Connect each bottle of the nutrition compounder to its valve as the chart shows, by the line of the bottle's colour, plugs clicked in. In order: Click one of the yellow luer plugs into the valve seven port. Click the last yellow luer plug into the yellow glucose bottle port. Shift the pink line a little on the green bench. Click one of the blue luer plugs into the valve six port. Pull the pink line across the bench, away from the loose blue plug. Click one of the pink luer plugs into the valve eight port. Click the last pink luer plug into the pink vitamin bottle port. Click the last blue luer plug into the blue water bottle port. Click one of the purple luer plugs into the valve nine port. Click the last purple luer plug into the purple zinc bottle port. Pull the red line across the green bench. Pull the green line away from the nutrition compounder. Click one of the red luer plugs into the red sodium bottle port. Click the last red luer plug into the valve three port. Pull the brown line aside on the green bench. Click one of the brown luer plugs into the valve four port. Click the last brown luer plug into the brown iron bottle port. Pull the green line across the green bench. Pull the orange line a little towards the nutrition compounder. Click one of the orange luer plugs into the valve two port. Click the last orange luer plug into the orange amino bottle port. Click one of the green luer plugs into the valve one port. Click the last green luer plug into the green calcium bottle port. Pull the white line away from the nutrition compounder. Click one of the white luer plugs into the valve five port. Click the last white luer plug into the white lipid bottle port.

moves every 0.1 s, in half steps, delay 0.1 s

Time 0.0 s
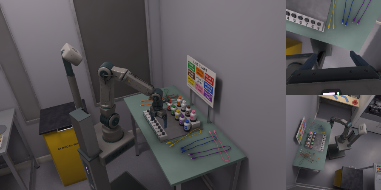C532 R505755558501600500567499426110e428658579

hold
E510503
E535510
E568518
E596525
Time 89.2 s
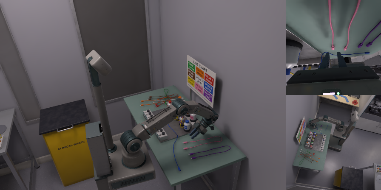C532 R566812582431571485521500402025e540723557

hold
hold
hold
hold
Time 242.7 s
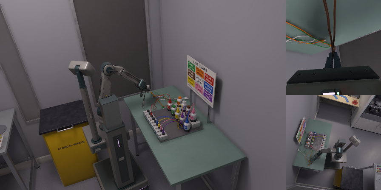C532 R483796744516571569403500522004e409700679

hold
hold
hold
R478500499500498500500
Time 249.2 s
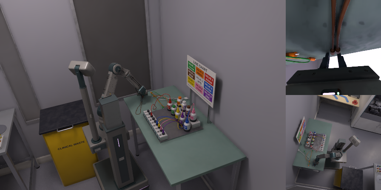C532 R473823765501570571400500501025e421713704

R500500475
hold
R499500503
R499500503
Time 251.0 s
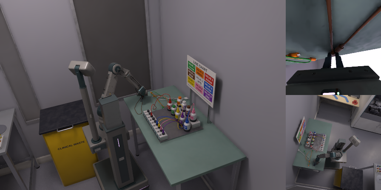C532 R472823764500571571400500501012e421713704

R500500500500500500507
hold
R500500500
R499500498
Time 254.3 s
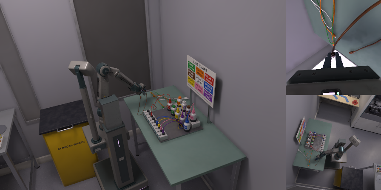C532 R481795741539561569442575467013e401698671

R521460451491480467500
R519460451492480469500
R521460449492478469500
R521460449492478469500
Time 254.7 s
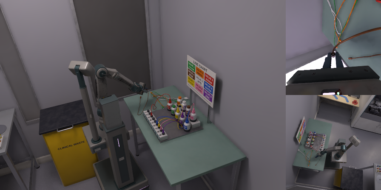C532 R485785729543555571470583454013e397697658

R522462446492478469500
R520462447492476469500
R520464447492474469500
R519466445492476471500
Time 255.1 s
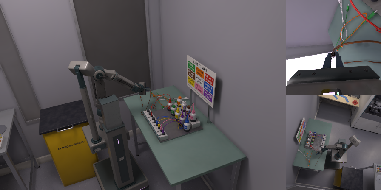C532 R489778719543551574494584446013e395697654

R519468443492476471500
R518470441492474471500
R518474441492474471500
R518476441492474471500
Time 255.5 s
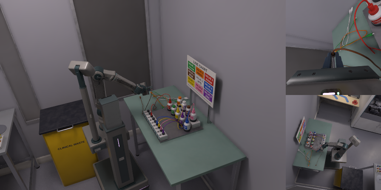C532 R493771705539546579525578442012e396697653

R517478439493474473500
R514482436493472473500
R514486434493472473500
R511490433495472472500
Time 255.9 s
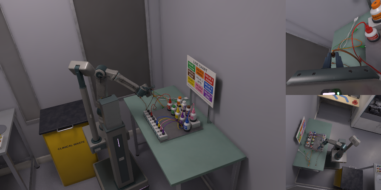C532 R496767694533544583548568445012e401697659

R510494431495472472500
R509502427495472472500
R505510420493474473500
R500520413493474473500
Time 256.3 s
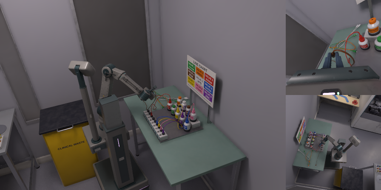C532 R497766679525542587570554454012e416700669

R496530408490474472500e577528478
R491548406488480472500e562524458
R487560405485486475500e543518447
R481570412482496479500e530514456
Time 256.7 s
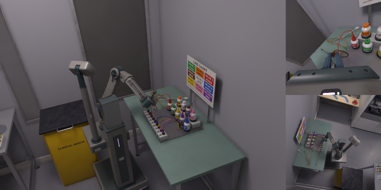C532 R497772660518544588586536464012e432706666

R481578420477506481500e520508472
R481576439472516486500
R485568455469522489500
R490554470468524494500
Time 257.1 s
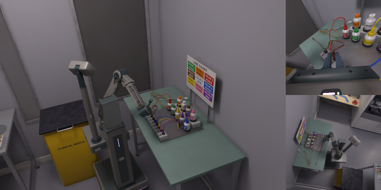C532 R493787644527554580589518458012e437708659

R494542483469526496500
R498530494472526499500
R503522503478522499500
R520518521487514500500
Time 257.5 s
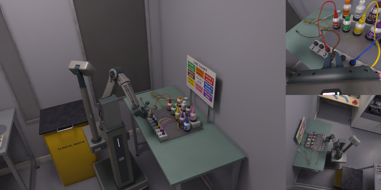C532 R491797640542568561580504441012e428704662

R531518536494504500500
R525512530
hold
R501498502
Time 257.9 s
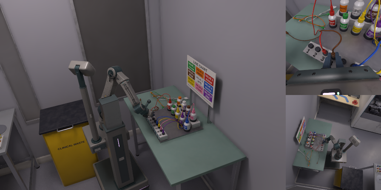C532 R496800645545571554577500436012e425703665

hold
hold
hold
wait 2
R499504498
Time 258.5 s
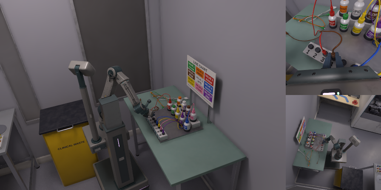C532 R496800645545571554577500436012e425703665

R497510497
R497514499
R500516500
R500518500
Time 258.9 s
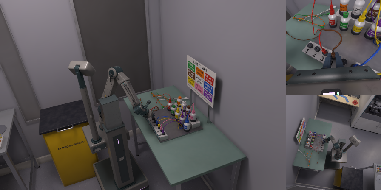C532 R496802645545571554577500436012e427703665

R500518500
R497514499
hold
hold
